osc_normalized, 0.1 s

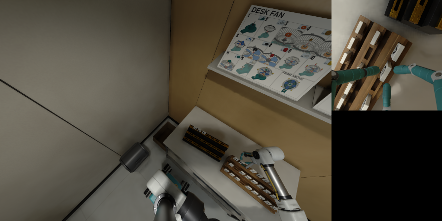R 563 -323 155, 0 0 -100, 100 0 0, 30, tips 0 -21 199, 18 10 199, -19 11 200. Base. Camera 35 37 1128, 41 38 -83, 67 -74 -1

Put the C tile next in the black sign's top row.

[0.000, 0.003, -0.022, 0.000, 0.000, 0.000, 0.87, 0.000, 0.029, 0.000, -0.025, -0.015, 0.000, 0.025, -0.015, 0.000, 0.000, 0.000, 0.000]
